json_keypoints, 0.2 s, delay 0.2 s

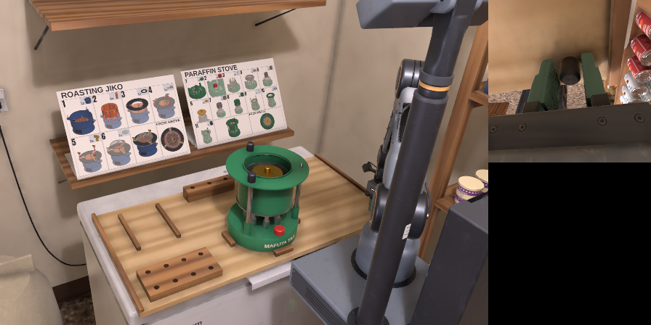R 308 -252 40, 0 0 -100, -2 -100 0, 28. Base. Camera -493 789 925, 72 -47 -52, -52 -85 5
{"arm": {"points": [308.4, -251.6, 159.6, 308.4, -227.4, 39.6, 307.4, -275.8, 39.6]}, "base": [0.0, 0.0, 0.000]}

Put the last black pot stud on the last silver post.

{"arm": {"points": [308.4, -252.0, 160.3, 308.1, -241.9, 40.3, 307.7, -261.9, 40.3]}}
